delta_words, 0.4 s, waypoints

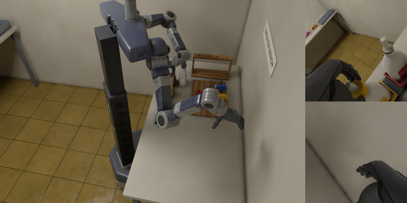R 321 919 754, 0 100 0, 99 0 14, 96, tips 15 -12 123, 21 106 124, 4 106 125, -13 107 122, -28 104 102. L 84 1132 1404, 0 100 0, 84 0 -54, 32, tips 15 -23 124, 24 -69 125, 7 -70 125, -10 -42 56, -22 -42 51. Base. Camera 1331, -2 71 71, 100 3 0

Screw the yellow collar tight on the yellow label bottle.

R right 0t500500500r500500500 L up 2 open 7t500504500i500496500m500496500r500501501l500500500
